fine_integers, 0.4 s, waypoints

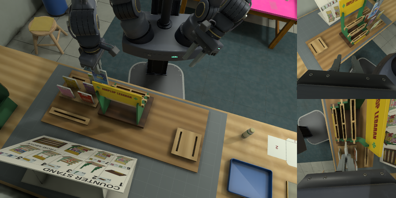R 451 -276 237, 0 0 -100, 97 -26 0, 5. L 410 71 274, 30 -47 -83, -84 -54 0, 31. Base. Camera 914 -93 874, -48 2 -88, -4 100 5
45103,-27594,23660,-24953,-19078,-3,479,40990,7078,27407,24230,-13290,7429,3119,0,0,0

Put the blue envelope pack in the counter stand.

50682,-17127,24050,-24938,-19072,-47,21,40996,7111,27398,24224,-13290,7424,3119,-10,-7,5
